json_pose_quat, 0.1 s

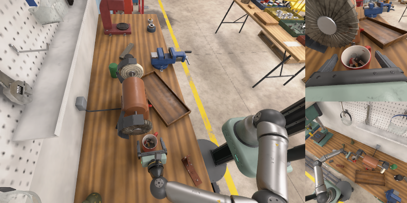R 609 -11 85, 3 -93 -38, -100 -3 -2, 110. Camera 675 210 802, -13 -54 -83, -99 14 7
{"arm": {"position": [0.609, -0.011, 0.085], "rotation": [0.383, 0.591, -0.583, 0.405], "gripper": 0.110}}

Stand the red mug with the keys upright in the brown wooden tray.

{"arm": {"position": [0.608, -0.011, 0.074], "rotation": [0.368, 0.589, -0.625, 0.355]}}
